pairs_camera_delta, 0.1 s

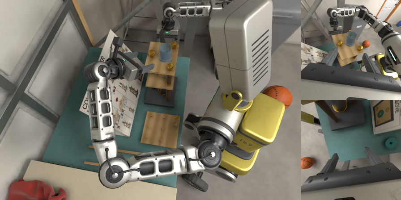R 92 -300 1074, 1 67 74, -99 -11 11, 81. L -29 -147 702, 62 -33 72, 72 60 -35, 76. Base. Camera 971, -5 -45 -89

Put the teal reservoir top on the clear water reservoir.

R: position x=-9 y=+6 z=+9 rotation rx=-3.8 ry=+2.7 rz=+7.8 | L: position x=+0 y=+0 z=+0 | base forward=+0 left=+0 turn_left=+0.0
